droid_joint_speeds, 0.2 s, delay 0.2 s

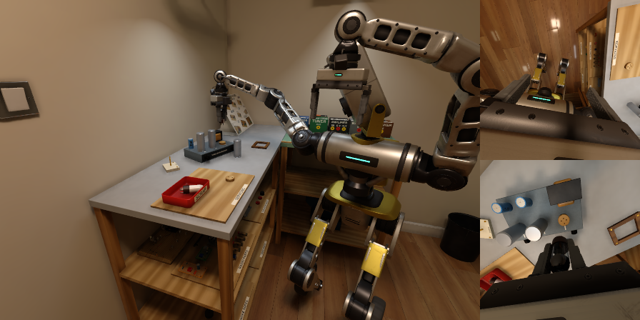R joints 41 131 -40 63 -65 110 -141, 101 -670 193, 1 0 -100, -100 -3 -1, 29. L joints 159 1 -107 69 -21 105 -113, 276 -43 301, 0 0 -100, 0 -100 0, 110. Torso joints 228. Base. Camera 879 150 408, -69 -62 -37, -66 75 -1

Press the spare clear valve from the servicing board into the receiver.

[0.45, -0.01, -0.56, 0.46, -0.10, -0.39, 0.16, 0.82, 0.00, 0.00, 0.00, 0.00, 0.00, 0.00, 0.00, 0.00, 0.000, 0.000, 0.000, 0.00]
